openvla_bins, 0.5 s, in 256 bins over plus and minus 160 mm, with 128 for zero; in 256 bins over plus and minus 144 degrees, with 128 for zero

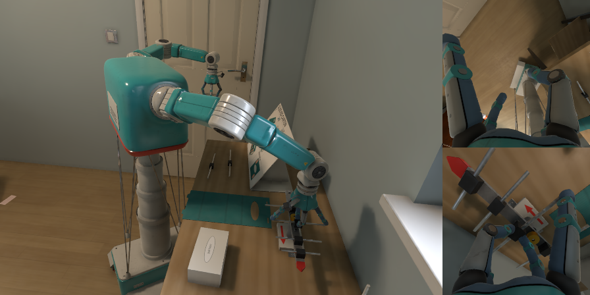R 250 238 929, -5 87 49, 8 -48 87, 13, tips 0 -12 122, 84 0 118, 0 14 123, -86 0 117. L -60 -312 1711, -6 87 48, 100 5 3, 54, tips 0 34 123, 96 0 109, 0 -34 123, -95 0 110. Base. Camera 780, 5 -87 -49

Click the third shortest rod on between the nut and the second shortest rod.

125 137 131 128 128 128 1 128 128 128 129 128 128 128 128 128 128 128 128 128 128 128 128 128 128 109 128 128 128 128 128 128 128 128 128 128 128 128 128 128 128
